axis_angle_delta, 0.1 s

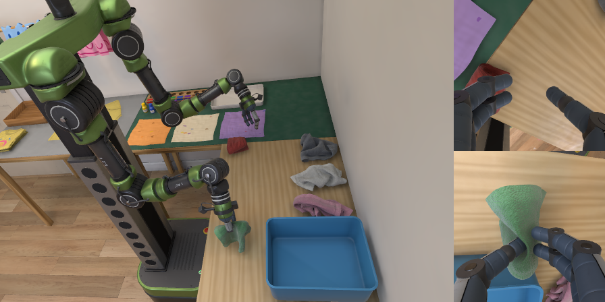R 453 -285 162, 2 15 -99, -17 98 15, 4, tips 0 -10 144, 12 11 146, -12 11 146. L 516 275 163, 10 -14 -99, 56 -81 17, 40, tips 0 29 145, 12 -28 146, -12 -28 147. Base. Camera 651 -893 1062, -18 73 -66, 98 9 -17

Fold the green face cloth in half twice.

right position: -0.1 -3.8 0.2; rotation: -0.53 0.37 -0.77 2.6; gripper: 0.0; thumb: 0.0 0.5 -0.2; index: 0.0 -0.5 -0.2; middle: 0.0 -0.4 -0.1
left gripper: 4.1; thumb: 0.0 0.0 0.0; index: 0.0 -0.1 0.0; middle: 0.0 -0.1 0.0
base: 0.0 0.0 0.0
